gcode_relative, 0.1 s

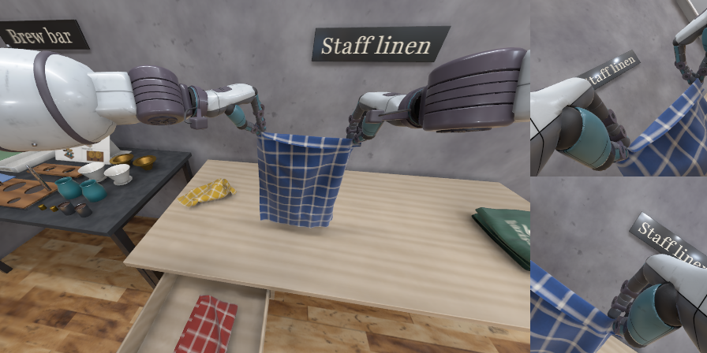R 682 -163 1272, 46 6 -89, 88 9 46, 0, tips 18 55 151, 32 68 154, 6 68 154. L 685 104 1287, 48 -38 -79, -63 48 -61, 0, tips 21 -49 153, 31 -61 155, 11 -63 156. Base. Head 9 35. Camera 201 13 1464, 81 12 -58, 15 -99 0

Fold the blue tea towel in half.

G4 P0
